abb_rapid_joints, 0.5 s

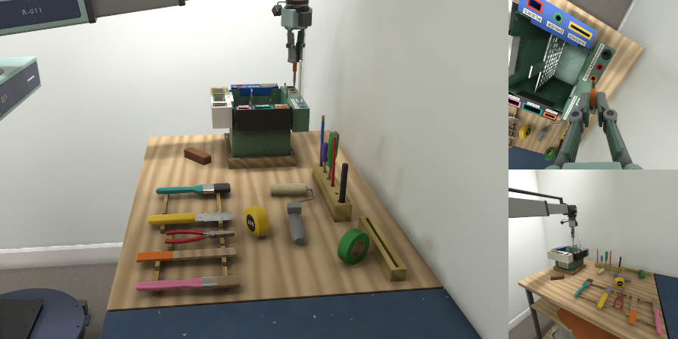R joints -8 97 204 193 0 -97 -112, 893 118 274, 0 0 -100, 87 50 0, 10. Torso joints 691. Base. Camera 644 -1293 560, 8 91 -41, 100 -9 0
MoveAbsJ [-8.0,96.8,203.9,193.3,0.0,-96.8,-111.9], vmax, fine, tool0;
g_MoveTo 10.2;
Set_torso [691.2];
Set_base [0.0,0.0,0.0];

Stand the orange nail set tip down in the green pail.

MoveAbsJ [-8.0,94.8,202.4,191.9,0.0,-94.9,-111.9], vmax, fine, tool0;
g_MoveTo 0.0;
